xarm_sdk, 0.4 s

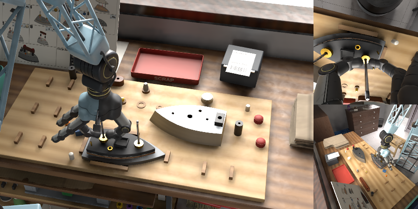R 513 -230 62, 2 3 -100, 14 99 3, 12, tips 0 -19 157, 30 127 154, 0 17 159, -30 126 155. Base. Camera -401 -324 1088, 71 -5 -71, -8 -100 -2
arm.set_servo_cartesian([512.5, -230.5, 61.8, 178.0, 0.6, 172.0])
arm.set_gripper_position(69)
arm.move_thumb(0.0, -18.6, 157.0)
arm.move_index(30.3, 127.4, 154.4)
arm.move_middle(0.0, 17.0, 159.4)
arm.move_ring(-30.3, 126.3, 155.3)
base.move(0.0, 0.0, 0.0)

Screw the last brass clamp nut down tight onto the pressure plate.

arm.set_servo_cartesian([513.6, -230.4, 54.6, 177.7, 0.4, 114.2])
arm.set_gripper_position(97)
arm.move_thumb(0.0, -21.8, 159.8)
arm.move_index(30.3, 128.3, 153.5)
arm.move_middle(0.0, 18.1, 160.8)
arm.move_ring(-30.3, 125.5, 156.1)
